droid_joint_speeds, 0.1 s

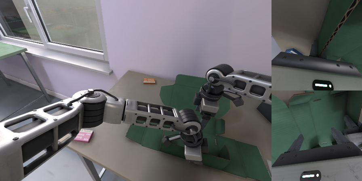R joints 84 28 -95 75 -93 80 -40, 529 -151 105, 0 0 -100, -100 5 0, 95. L joints 67 0 -96 75 -104 58 -17, 390 -148 23, -3 -37 -93, 100 -6 -1, 3. Torso joints 421. Base. Camera 123 21 527, 76 20 -62, 25 -97 0

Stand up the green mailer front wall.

[0.09, -0.55, 0.08, -0.87, 0.13, 0.19, -0.56, 0.13, 0.01, 0.43, -0.02, 0.44, -0.07, -0.04, 0.13, 1.00, 0.000, 0.000, 0.000, 0.00]
